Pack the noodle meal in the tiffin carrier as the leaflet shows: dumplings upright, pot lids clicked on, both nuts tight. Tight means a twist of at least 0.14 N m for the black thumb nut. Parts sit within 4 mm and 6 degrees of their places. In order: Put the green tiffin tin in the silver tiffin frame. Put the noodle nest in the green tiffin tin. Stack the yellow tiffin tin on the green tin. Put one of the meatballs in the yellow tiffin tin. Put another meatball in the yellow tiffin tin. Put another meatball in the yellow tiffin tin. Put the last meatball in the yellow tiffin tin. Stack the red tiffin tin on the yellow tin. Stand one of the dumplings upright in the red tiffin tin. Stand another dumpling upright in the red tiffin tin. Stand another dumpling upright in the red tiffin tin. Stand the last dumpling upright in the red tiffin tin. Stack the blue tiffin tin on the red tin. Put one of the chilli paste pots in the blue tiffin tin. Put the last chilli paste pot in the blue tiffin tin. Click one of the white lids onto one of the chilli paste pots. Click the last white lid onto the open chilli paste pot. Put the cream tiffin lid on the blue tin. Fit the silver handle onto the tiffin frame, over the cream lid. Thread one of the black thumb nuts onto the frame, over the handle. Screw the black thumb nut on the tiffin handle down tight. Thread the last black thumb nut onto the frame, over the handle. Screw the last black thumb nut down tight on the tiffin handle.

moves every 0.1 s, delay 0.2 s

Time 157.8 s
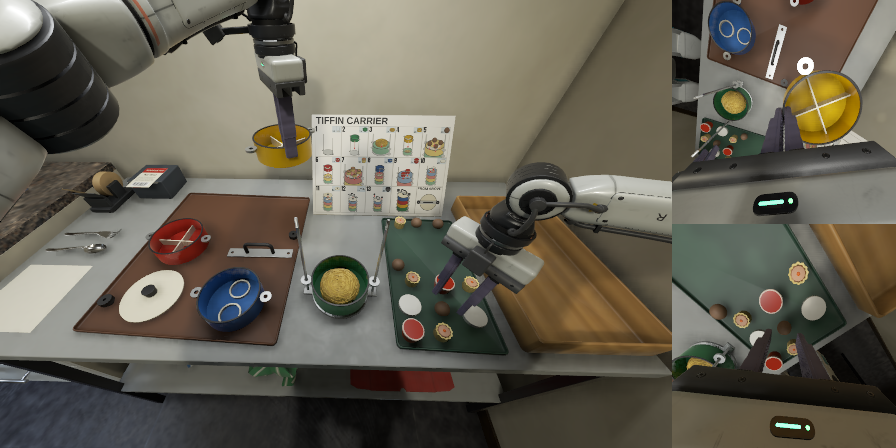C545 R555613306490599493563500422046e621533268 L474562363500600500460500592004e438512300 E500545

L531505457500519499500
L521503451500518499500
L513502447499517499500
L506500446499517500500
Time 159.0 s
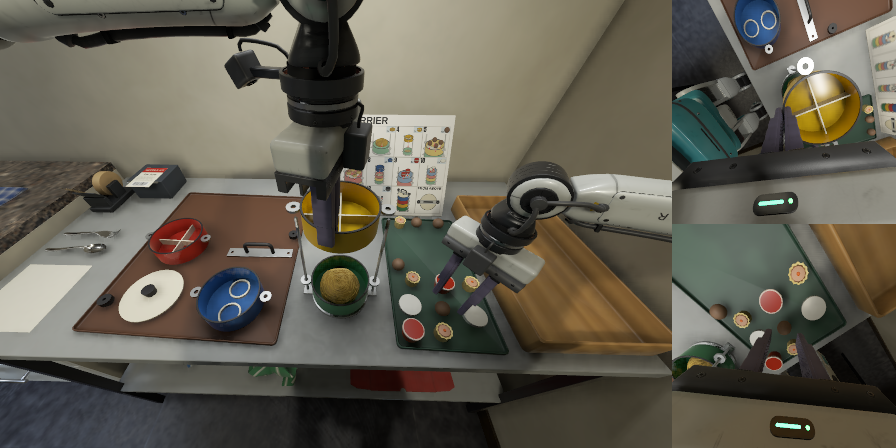C545 R555613306490599493563500422046e621533268 L493565306500600500530500595004e419502293 E500545

hold
L500500500500501500500
hold
hold
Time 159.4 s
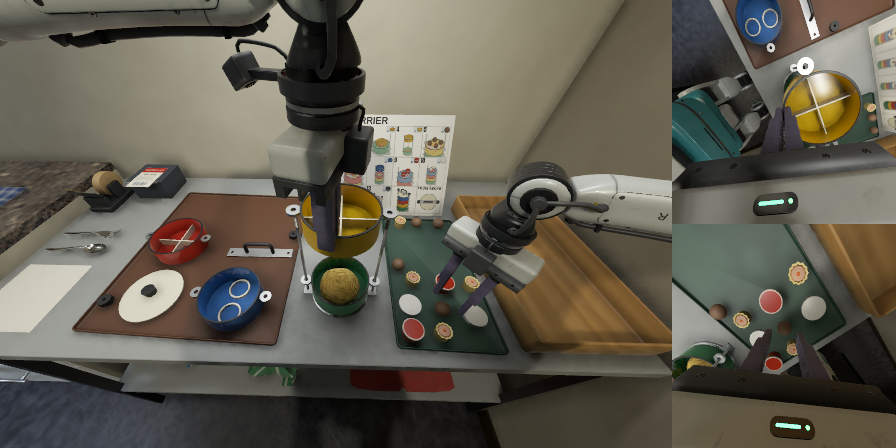C545 R555613306490599493563500422046e621533268 L493565305500600500530500595004e419501293 E500545

L501501500501499500500
L502503500501498500500
L502505500
L502506500500499499500
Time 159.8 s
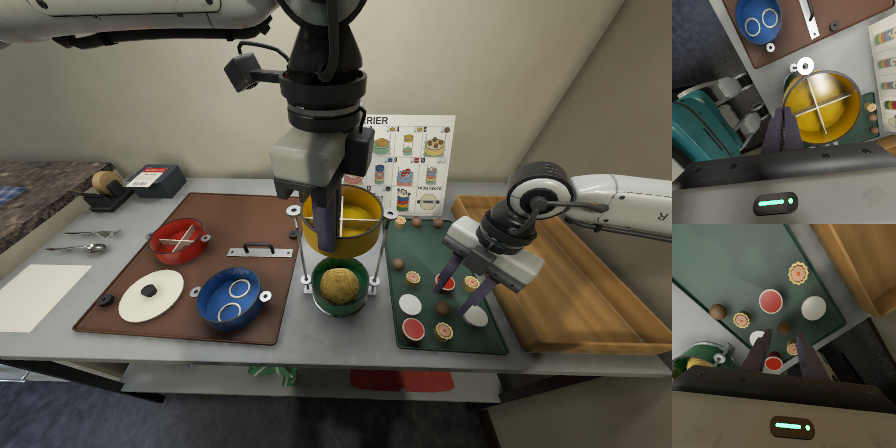C545 R555613306490599493563500422046e621533268 L493566305500600500530500595004e419502293 E500545

L501506501
L500506501500499500500
L500505500
L500504500501500500500
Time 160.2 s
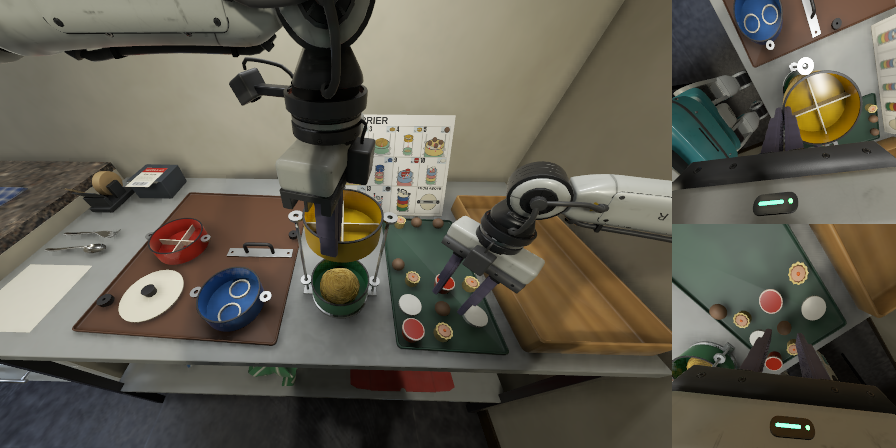C545 R555613306490599493563500422046e621533268 L494568305500600500529500596004e419503294 E500545

L500502500
hold
hold
L500511500
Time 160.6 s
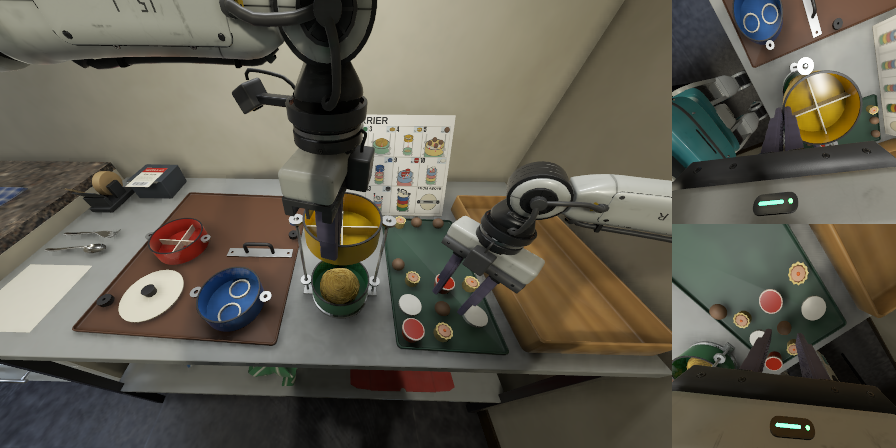C545 R555613306490599493563500422046e621533268 L494570305500600500528500596004e419503294 E500545

L500524500
L500537500
L500544500
L500548500e502519508
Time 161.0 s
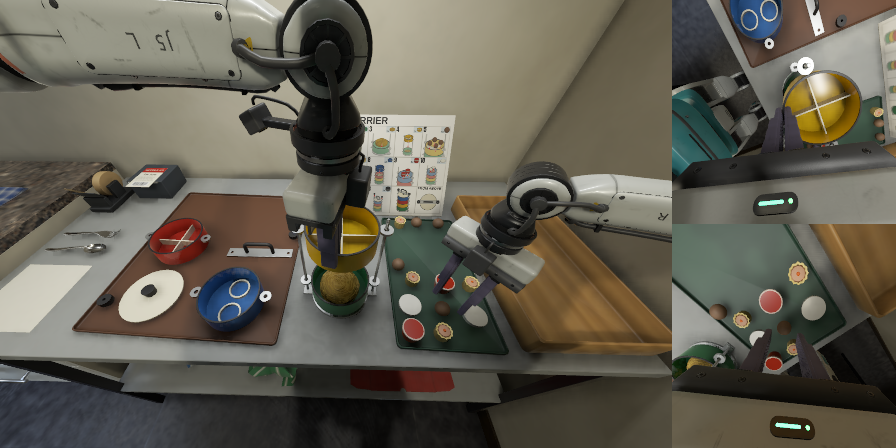C545 R555613306490599493563500422046e621533268 L494578305500600500528500596004e419506295 E500545

L500547500e504517507
L500540500
L501531500
L501519500
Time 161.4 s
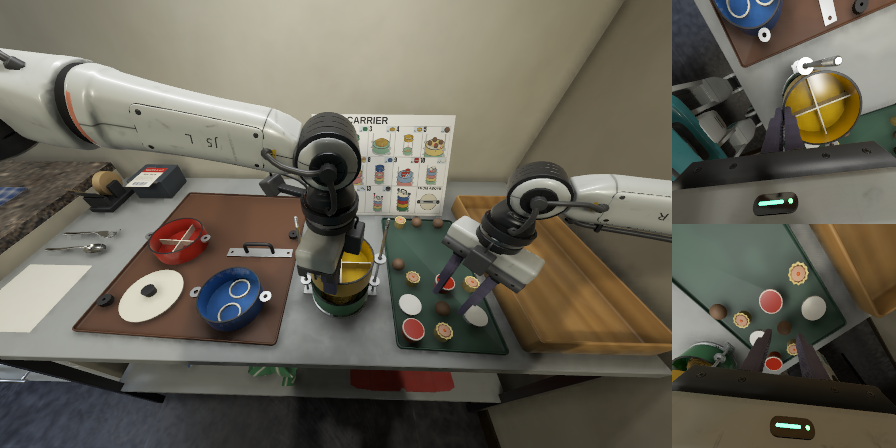C545 R555613306490599493563500422046e621533268 L494599305500600500528500596004e420514299 E500545

L500508500
L500502500
hold
hold
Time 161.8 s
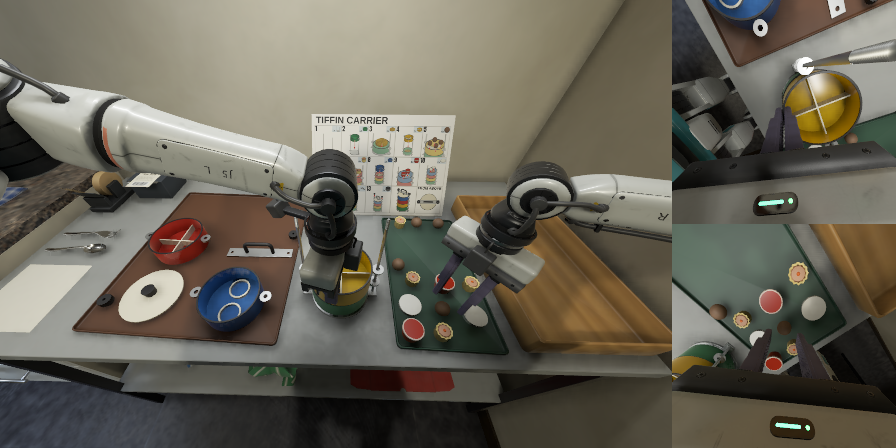C545 R555613306490599493563500422046e621533268 L494606305500600500528500596004e421519301 E500545

L500500500500500500514
hold
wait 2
R500501500 L499496500
R500509500 L499481500
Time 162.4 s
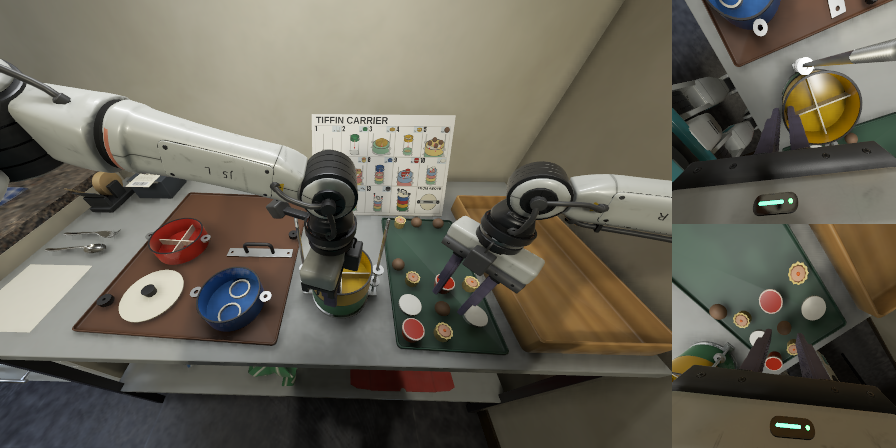C545 R555613306490599493563500422046e621533268 L494606305500600500528500596018e421519301 E500545

R500518500 L500468500
R500521500 L500476499
R500519500
R500512500 L500500500
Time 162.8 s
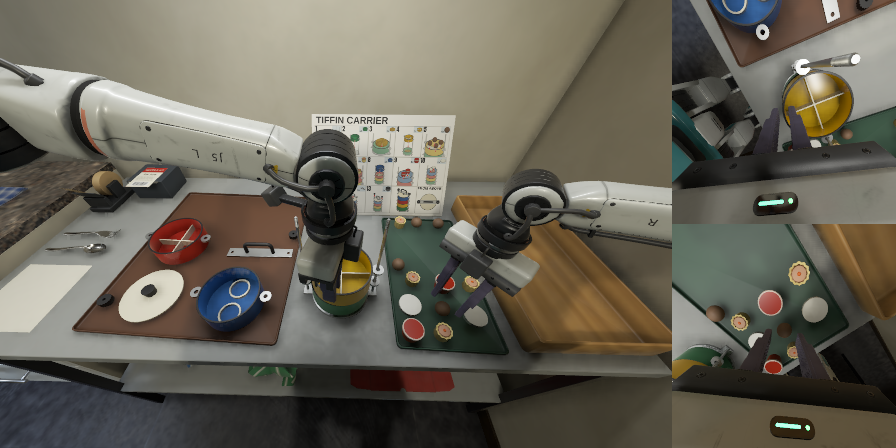C545 R555617306490599493563500422046e621534269 L494599305500600501528499596018e420516300 E500545

hold
hold
hold
R500500500500500500481 L500500501500500500504
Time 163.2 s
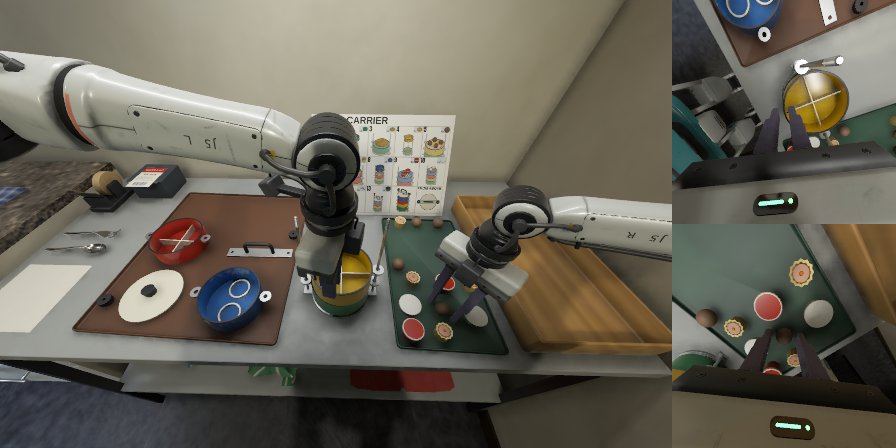C545 R555622307490599493563500422046e620536270 L494597305500600500528500596018e420515299 E500545

hold
L500500500
hold
hold
hold
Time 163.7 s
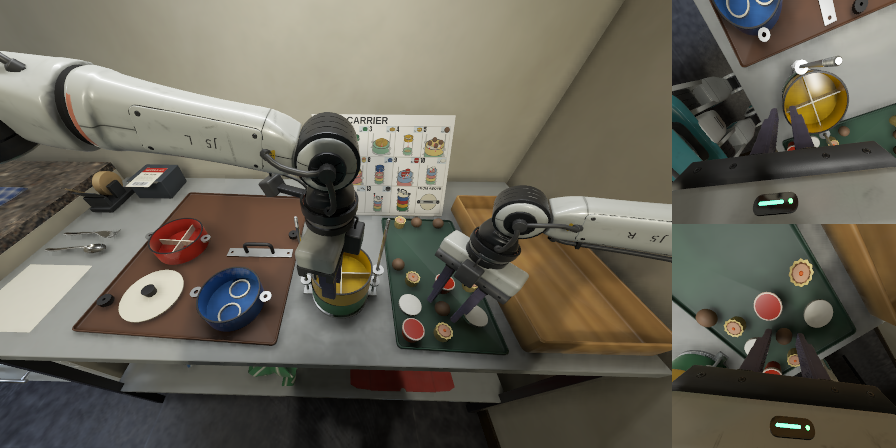C545 R555622307490599493563500422042e620536270 L494597305500600500528500596022e420515299 E500545

R498494499 L494497501
R493484497 L482493503500499500500
R483475494 L468490505500498500500
R470471490500501500500e489485514 L456489508500497500500
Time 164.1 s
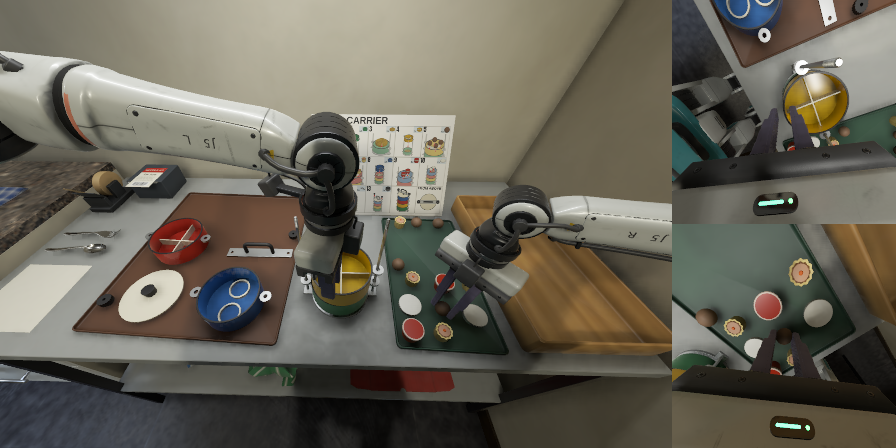C545 R554621306490599493563500422028e620536270 L493596305500600500528500596022e419515299 E500545

R462471487e483483520 L449492511499497500500
R460472485e480484522 L447497514499497500500
R460473485e476483523 L448503516500497501500
R459473486499501500500 L449507516500497501500
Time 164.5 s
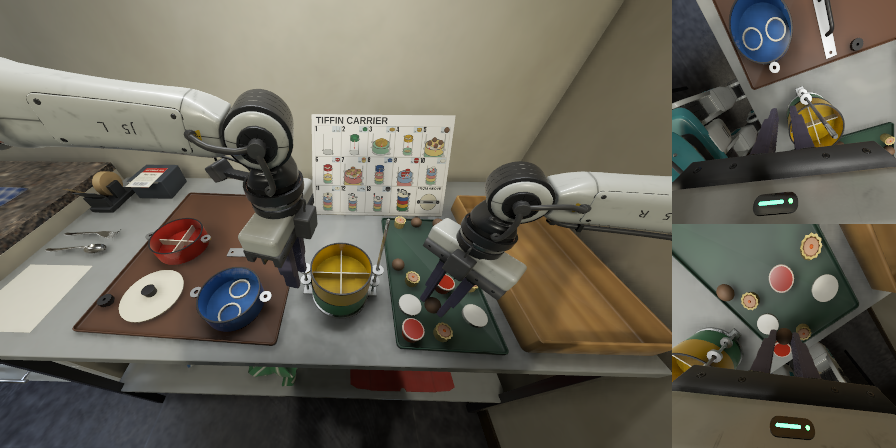C545 R542609302490599493562501422028e616530275 L475592309501600500524500597022e401514293 E500545

R458474490 L449509517500497501500e467510477
R456477497 L449510518500497501500e471509477
R455482506 L449510518500497501500e475510478
R455487515 L449511517500497501500e478511479
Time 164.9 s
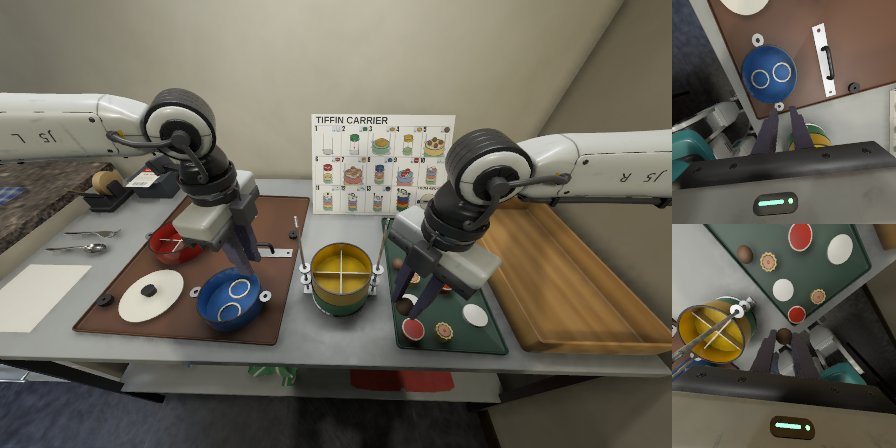C545 R524597297491599493561500421028e603522286 L451594316501600500520500598022e384519282 E500545

R457492524500501501500 L449511517500497501500e481511480
R460497530 L450510517500497500500e484511482
R466502529 L450510517500497500500e487509484
R474506523 L449510518501497501500
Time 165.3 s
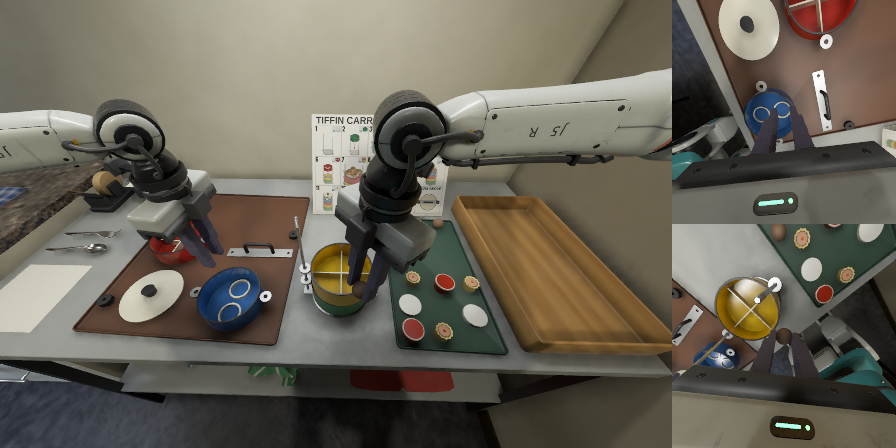C545 R504591303491599492561499420028e584518296 L429599324500600500515500599022e374524273 E500545

R484510516 L450510518501497501500
R493510509 L450510517500497501500
R497508504 L455509515500497501500
R499505502 L464507512
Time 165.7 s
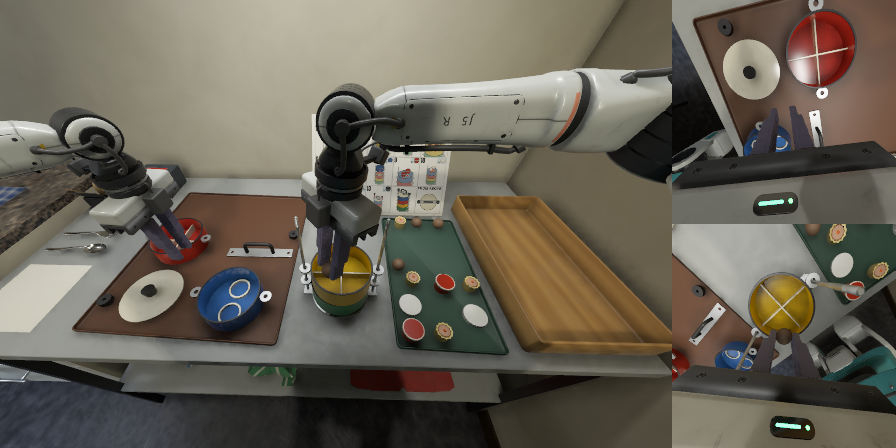C545 R492593313491599492561499420028e571520301 L406604332501600500511500599022e369528266 E500545

R500502500 L475504509501499501500
L484502506
L491502503500499500500
L496501502500499500500
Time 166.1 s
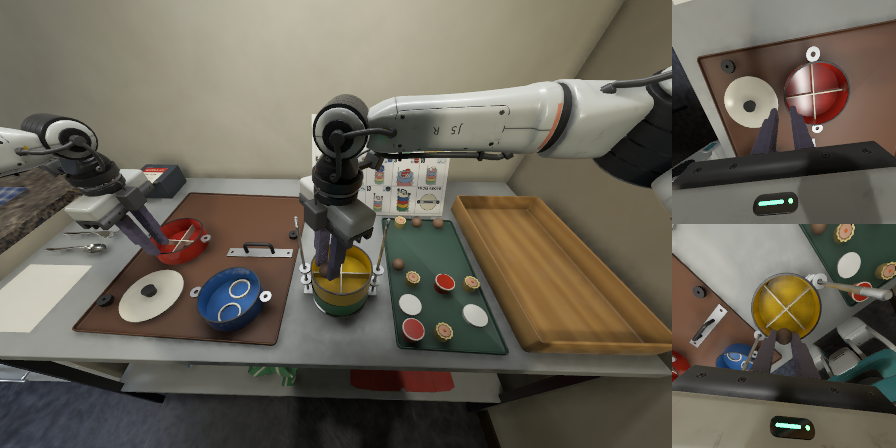C545 R491596314490599493560500420028e570522301 L389607337501600500508500600022e368530266 E500545

hold
hold
hold
hold
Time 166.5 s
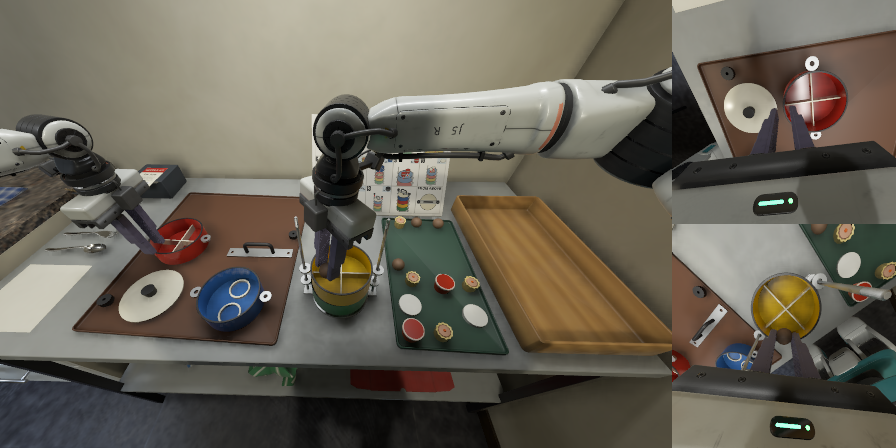C545 R491596314490599493560500420028e571521301 L387607338500600500507500600022e368531266 E500545

R501507500
R501514500
R501522499
R500526499
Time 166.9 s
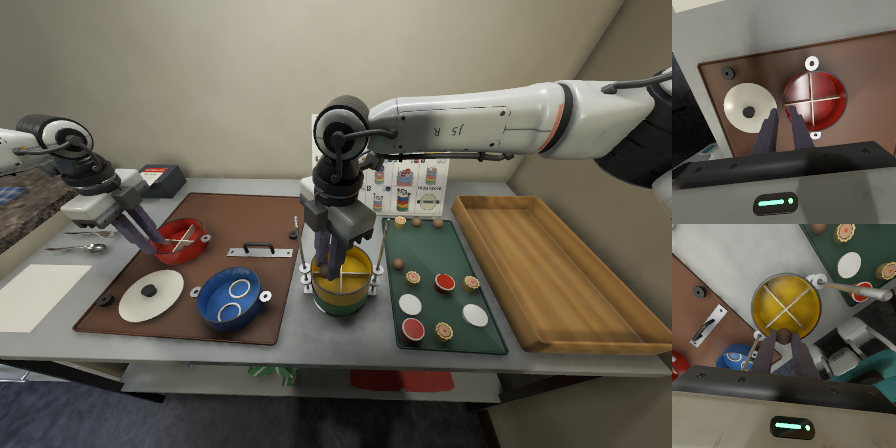C545 R492597314490599493560500420028e571522301 L387607338500600500507500600022e369531266 E500545

R500519500
R500509500
hold
R500501500
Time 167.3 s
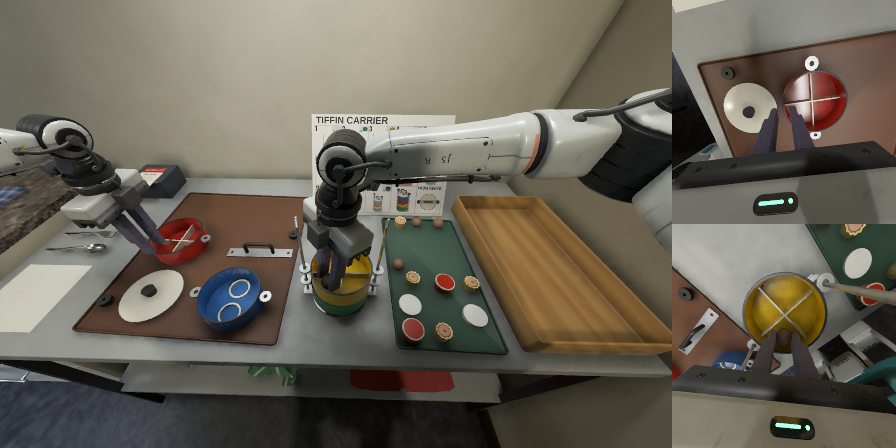C545 R492606314490599492560500420028e570527302 L387607338500600500507500600022e368531266 E500545

hold
hold
R500500500500500500504
hold
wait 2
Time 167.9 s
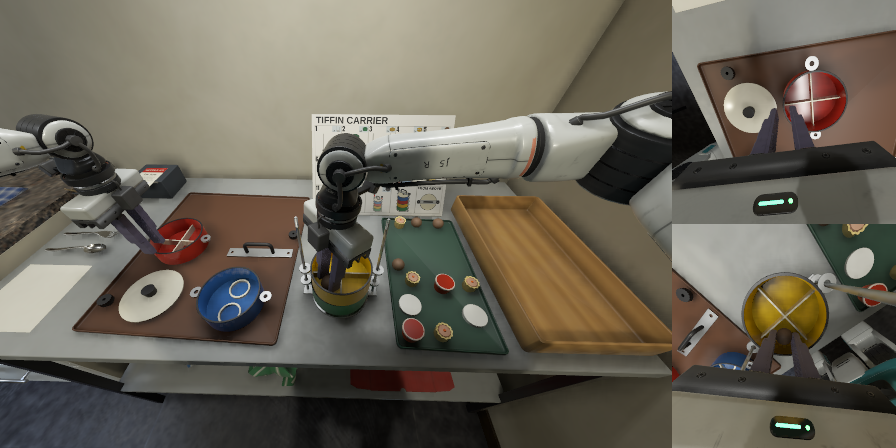C545 R492607314490599493560500420028e570527302 L387607338500600500507500600022e368531266 E500545

R500496500
R500480500
R500466500
R500475499
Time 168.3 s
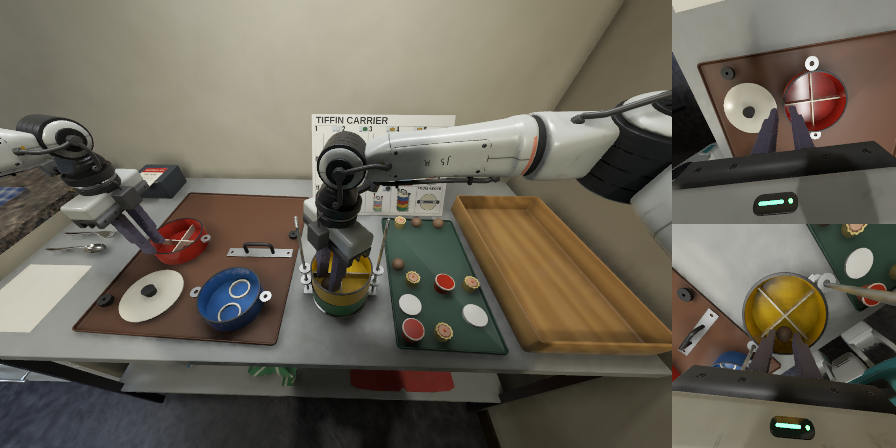C545 R492605314490599493560500420032e570527302 L387607338500600500507500600022e368531266 E500545

R500492500
hold
hold
R507498508500505500514
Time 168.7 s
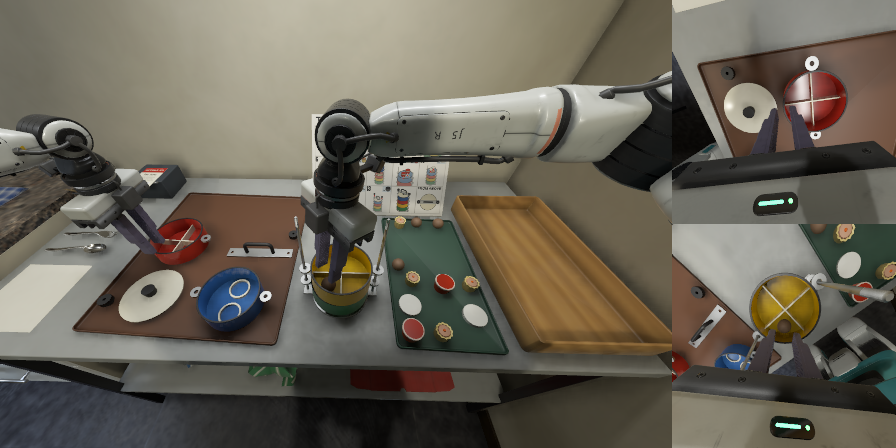C545 R492597314490599493560500420032e571522301 L387607338500600500507500600022e368531266 E500545

R515496518500510500500
R522494527500515500500
R526493533500518500500e515495495
R528492536500519500500
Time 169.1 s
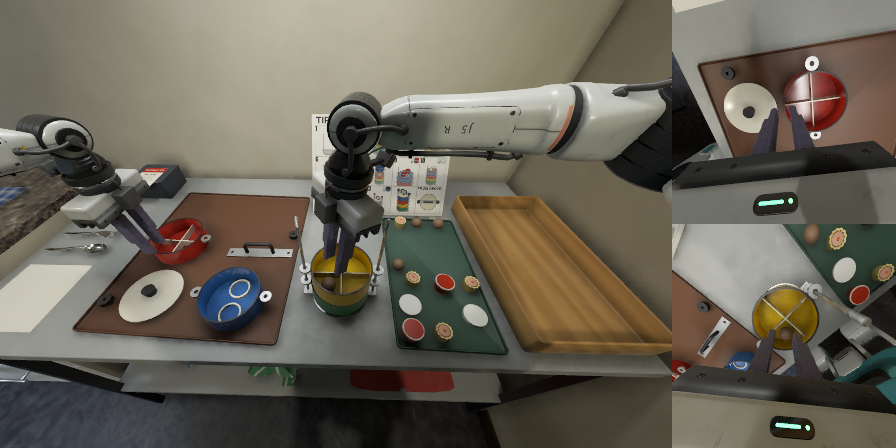C545 R496595319490599494552500414032e574522301 L387607338500600500507500600022e368531266 E500545

R530492535500520500500
R531495532500520500500
R531498527500520500500
R530504519500520499500
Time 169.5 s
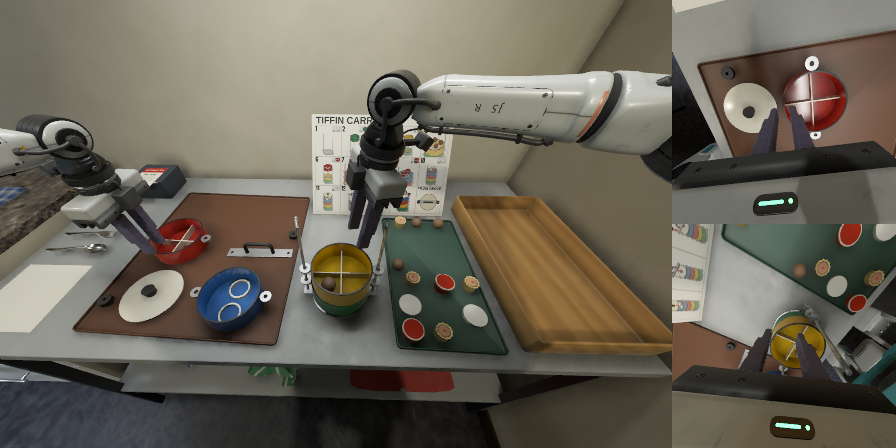C545 R509592334488599497524500403046e581521298 L387607338500600500507500600022e368531266 E500545

R530510510501519499500
R530516500501519500500
R529521493500519500500
R528528488500519500500
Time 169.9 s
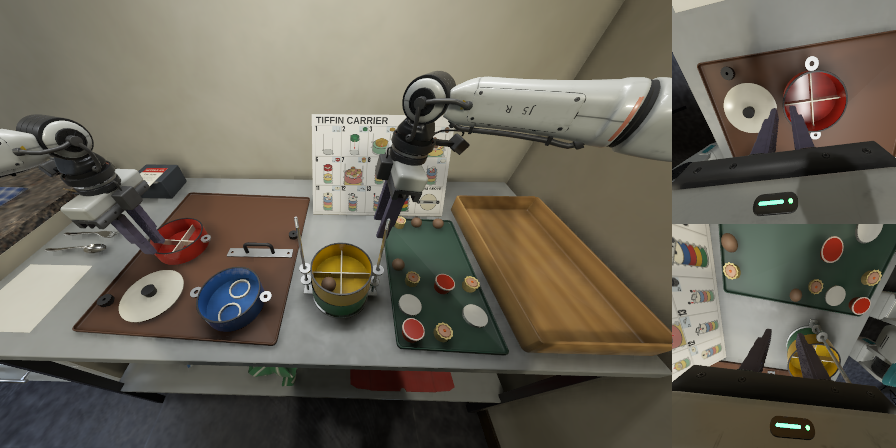C545 R523595341488599501493500400046e589522295 L387608338500600500507500600022e369531266 E500545

R525531488500519500500e522507487
R517527491500516500500
R509520495500511499500
R504514498500508499500
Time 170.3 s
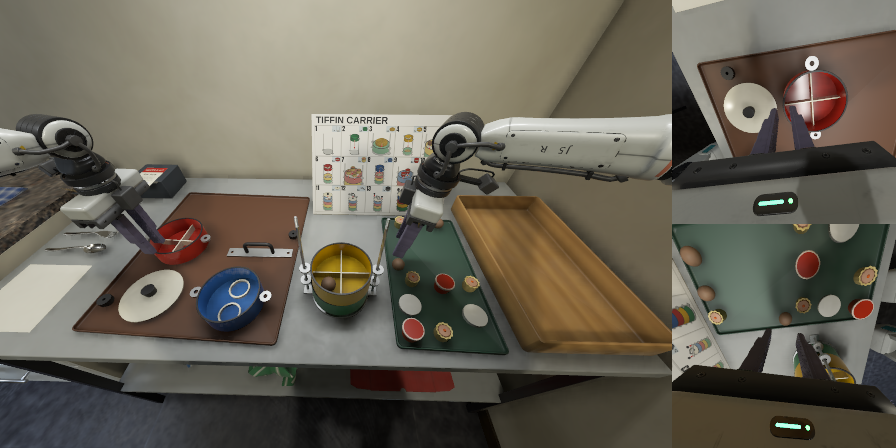C545 R534607337488599504464500407046e600525289 L387607338500600500507500600022e368531266 E500545

R501509499500505500500
R500504500500502500500
R500501500500501500500
hold
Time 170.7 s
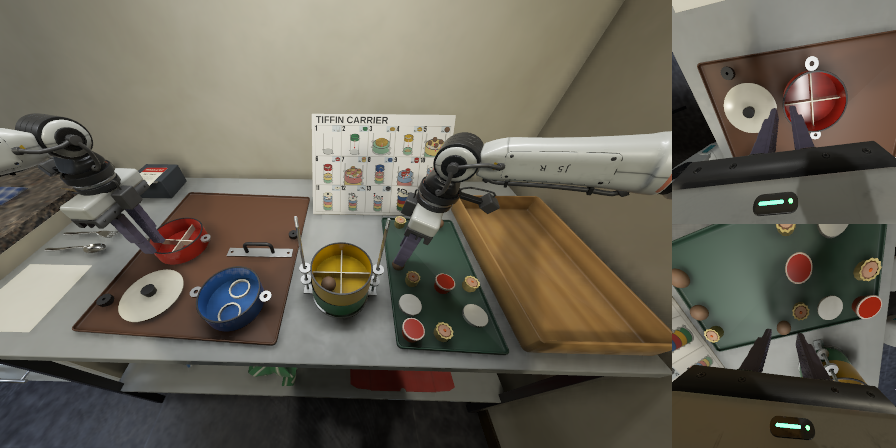C545 R536613336489599506455500411046e602527288 L387607338500600500507500600022e368531266 E500545

R500500500
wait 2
R500510501
R500519501
R499522500
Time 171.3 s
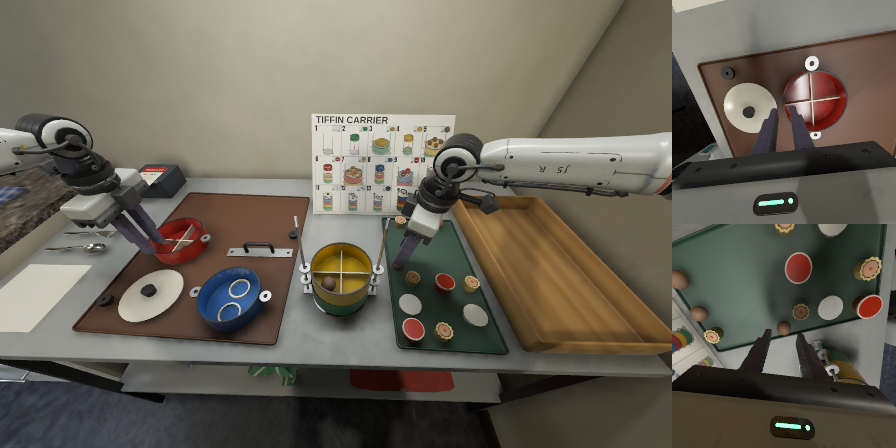C545 R536613336489599506454500411046e602528288 L387607338500600500507500600022e368531266 E500545

R499519500
R500512500
hold
hold
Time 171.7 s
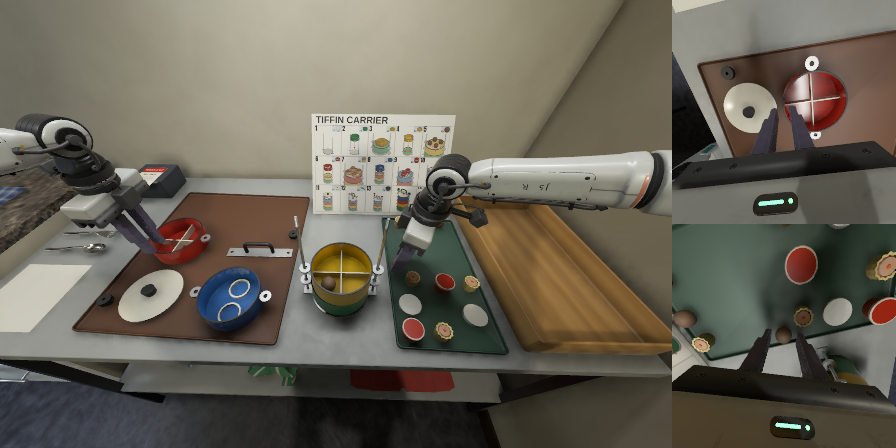C545 R536622336489599505454500411046e601532290 L387607338500600500507500600022e368531266 E500545

hold
R501500500500500500481
hold
R500500500
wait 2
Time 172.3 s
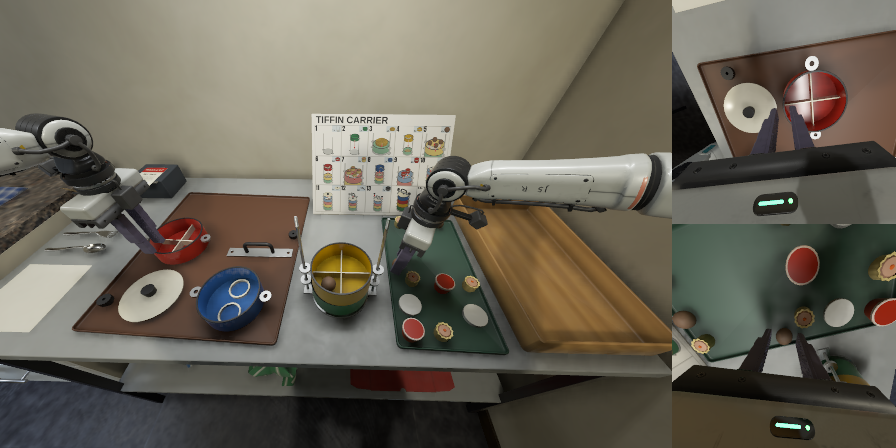C545 R536622336489599506454500411046e601532290 L387607338500600500507500600022e368531266 E500545

hold
R500493500
R500481500500501500500
R499468500500502500500
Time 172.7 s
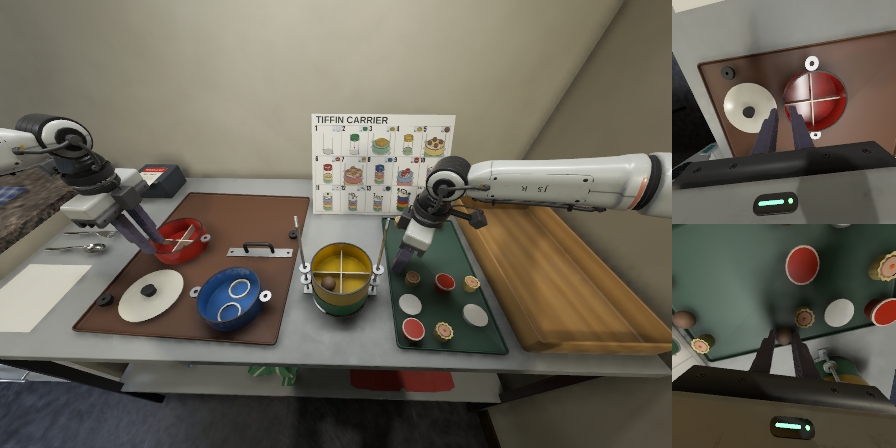C545 R536622336489599506454500411029e601532290 L387607338500600500507500600022e368531266 E500545

R496457499500504500500e500477496
R489452498500505500500
R479454497499505500500
R470460496499505500500
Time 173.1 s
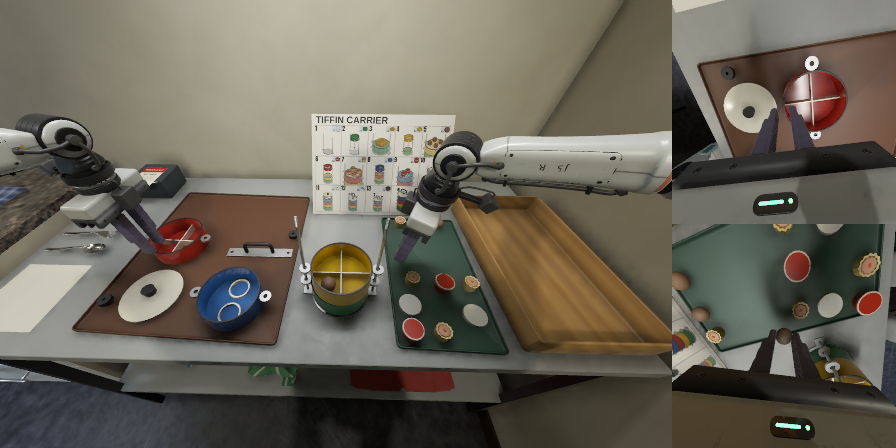C545 R535609336489599506451500413029e601526288 L387607338500600500507500600022e368531266 E500545

R464466495500505499500
R459475493500505499500
R454485491500505500500
R452497489500505501500e462490513
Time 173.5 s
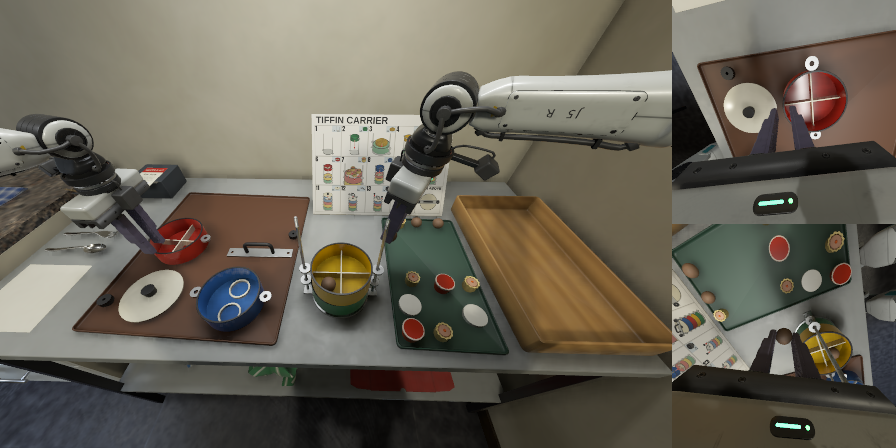C545 R523591334490599507444500417029e594517291 L387607338500600500507500600022e368531266 E500545

R451506488500505501500
R458512490500505500500
R468515492500504500500
R481514495500502501500
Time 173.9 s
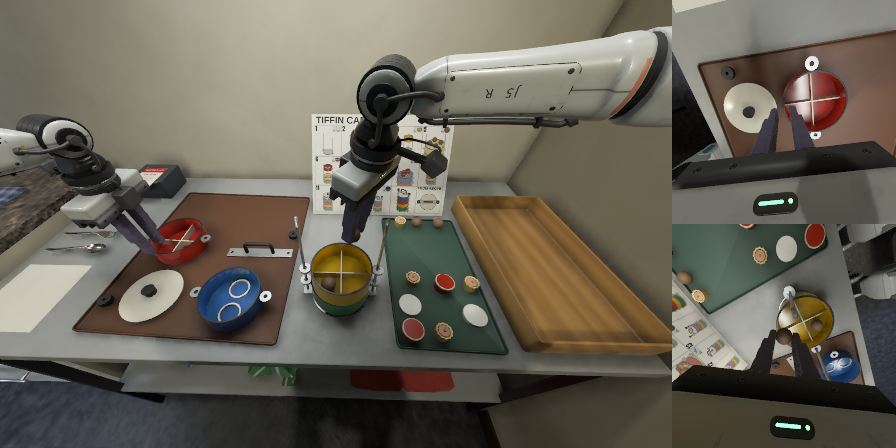C545 R502588330491599507438500422029e577512297 L387607338500600500507500600022e369531266 E500545

R491512497
R497509499
R499505500
hold
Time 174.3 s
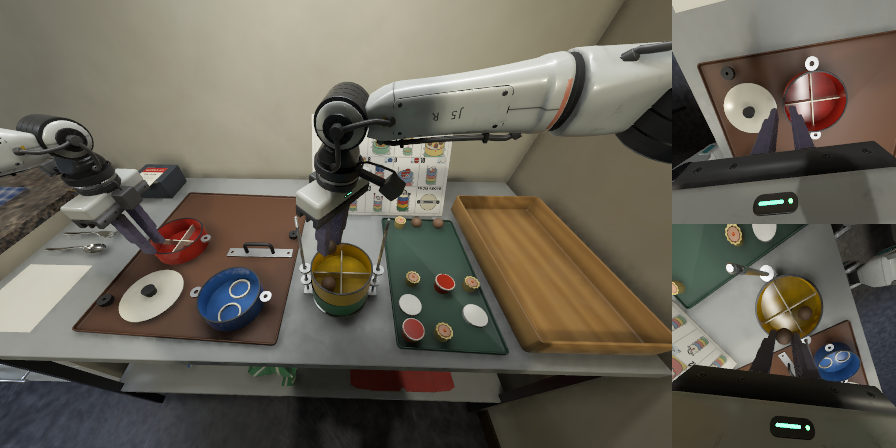C545 R492594327491599507435500424029e569515300 L387607338500600500507500600022e368531266 E500545

hold
hold
R500516500
R501530500
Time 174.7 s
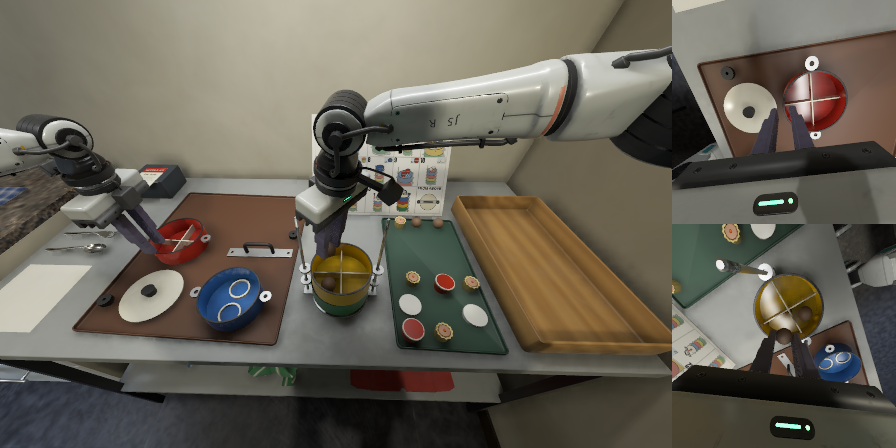C545 R492596327491599508435500424029e568515300 L387607338500600500507500600022e368531266 E500545

R501527500
R500516500
R499507500
R500503500
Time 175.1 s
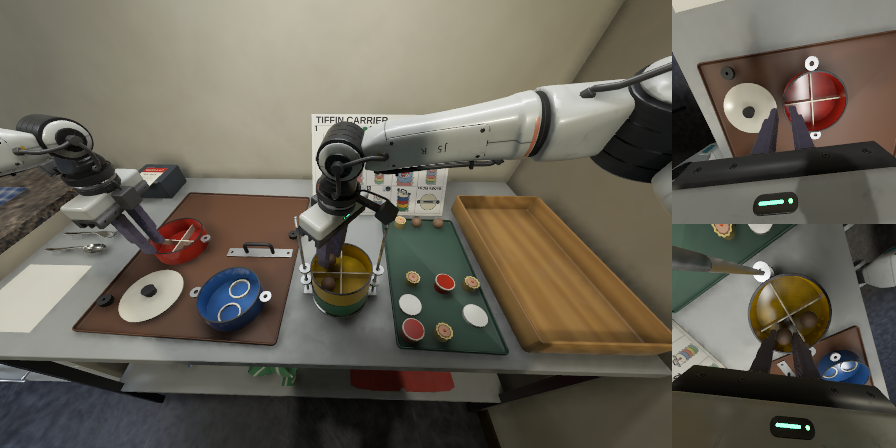C545 R492606327491599507435500424029e568520301 L387607338500600500507500600022e368531266 E500545

hold
hold
R500499499500500500503
hold
R500497500
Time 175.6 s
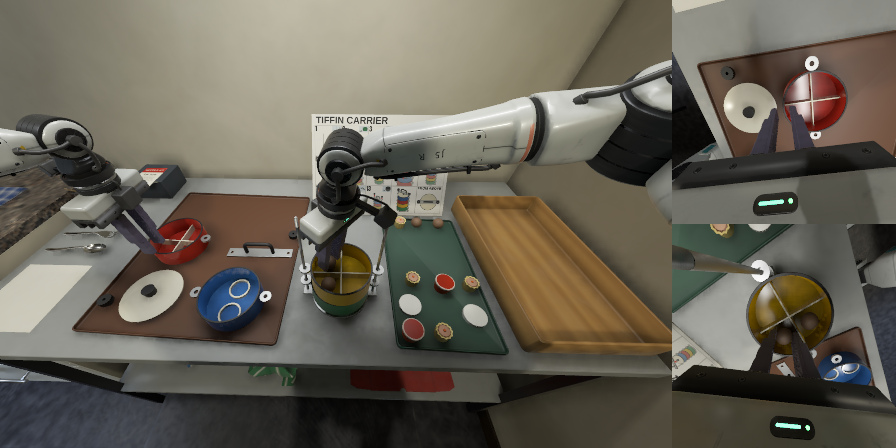C545 R492607327491599508435500424029e568521301 L387607338500600500507500600022e368531266 E500545

R500481501
R500466501
R500474500
R500491499
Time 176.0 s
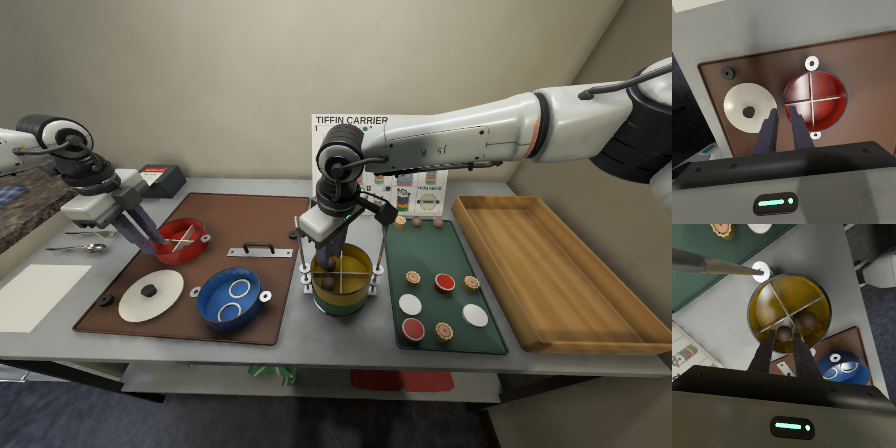C545 R492603327491599508435500424032e568519301 L387607338500600500507500600022e368531266 E500545

hold
hold
R512497503500501500514
R525494507500502500500
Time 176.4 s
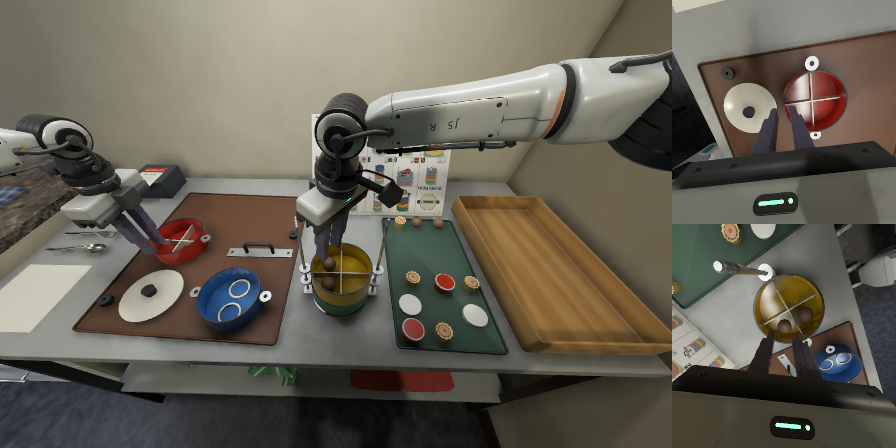C545 R492597327491599508435500424032e569516300 L387607338500600500507500600022e368531266 E500545

R538491512500502500500e530494490
R546490515500503500500
R547493519500503500500
R547500524500503499500
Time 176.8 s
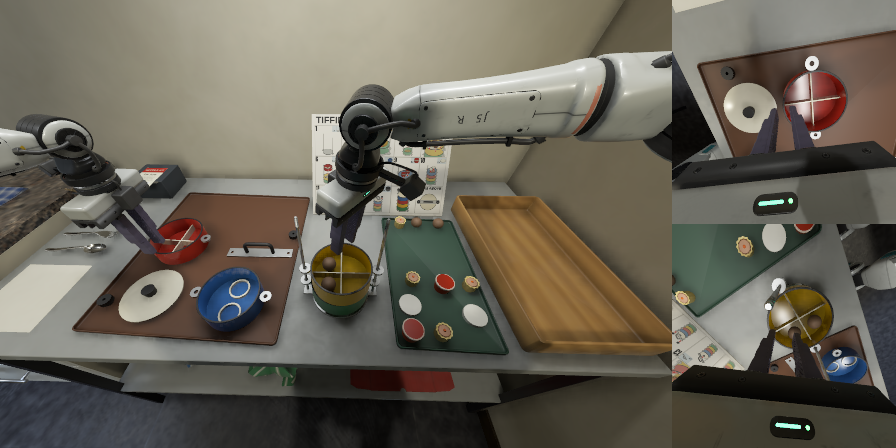C545 R502594330491599508433500426032e577515297 L387607338500600500507500600022e368531266 E500545

R544507529500504499500
R540512531500504500500
R537517533500503500500
R535520534500503499500
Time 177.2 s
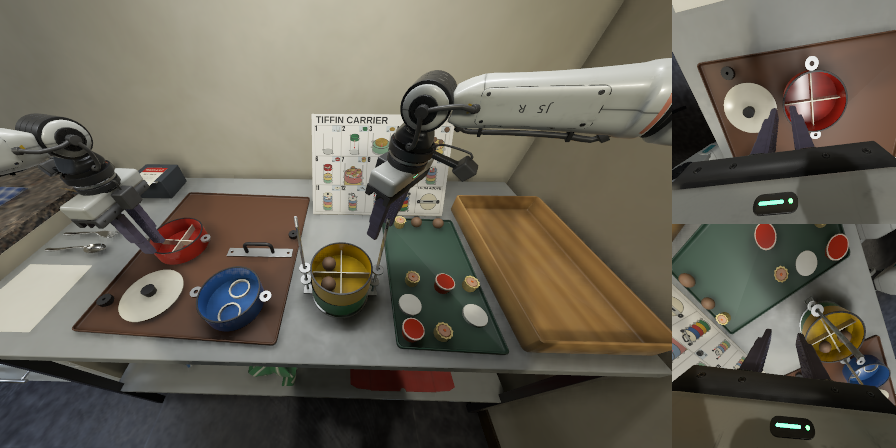C545 R523593340491599509429500429046e590517293 L387607338500600500507500600022e368531266 E500545

R535520535500503499500
R534520536501503500500
R534520535501503500500
R533520534501503499500
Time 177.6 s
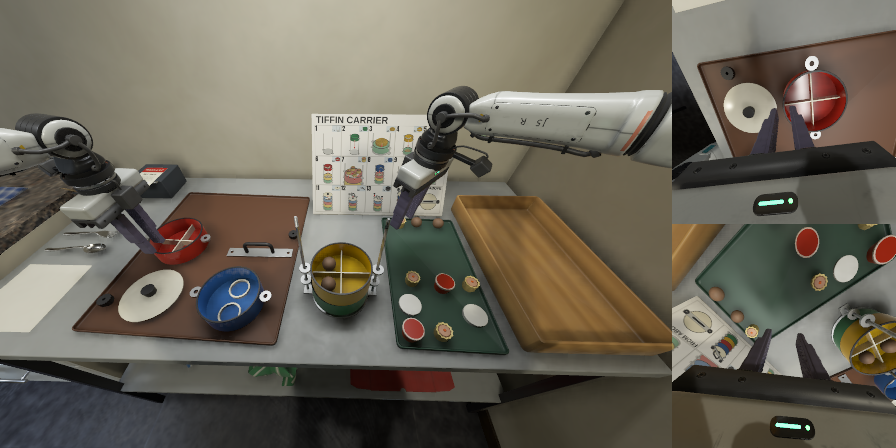C545 R539602355492599508426499433046e593524293 L387607338500600500507500600022e368531266 E500545

R527516529501503499500
R519512522501502500500
R513508515
R508505509501501500500
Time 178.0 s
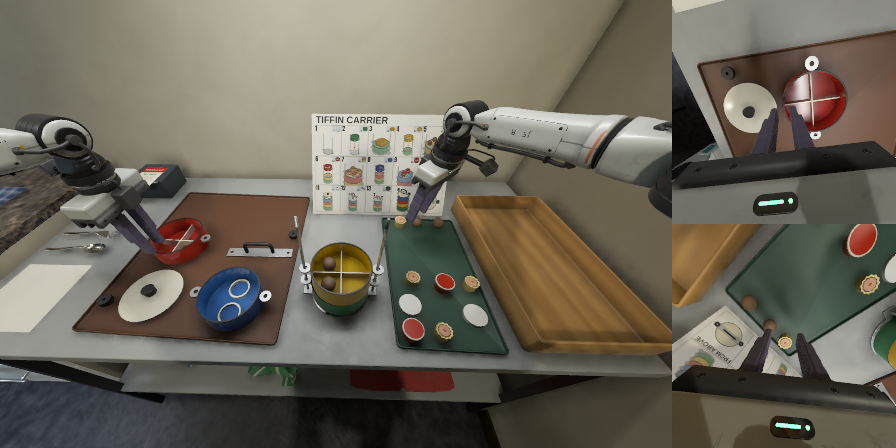C545 R553610370492599508423499436046e589532296 L387607338500600500507500600022e368531266 E500545

R504502505
R501500503
hold
hold
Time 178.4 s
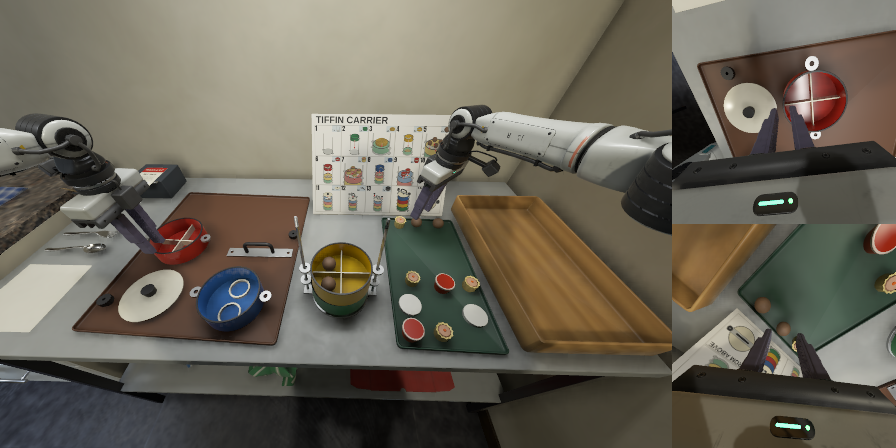C545 R558613374492599509422499437046e587535298 L387607338500600500507500600022e368531266 E500545

hold
hold
R500510500
R499519500
R499522500
